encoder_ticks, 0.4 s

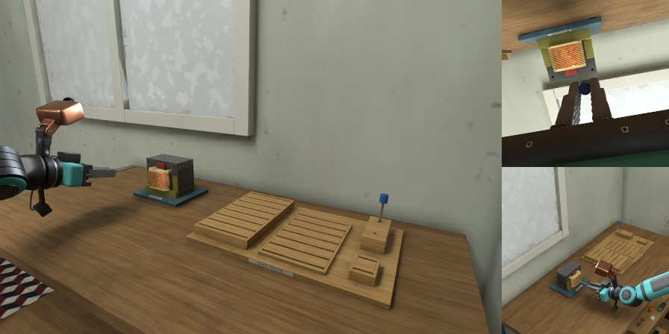R joints -2 -12 136 -125 32 134, 657 -76 108, 89 -40 -23, 41 91 -3, 14. Camera -12 -509 324, 96 10 -27, 11 -99 1
2025,1909,3600,629,2411,3573,14

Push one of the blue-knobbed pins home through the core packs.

2028,1932,3586,583,2418,3630,0
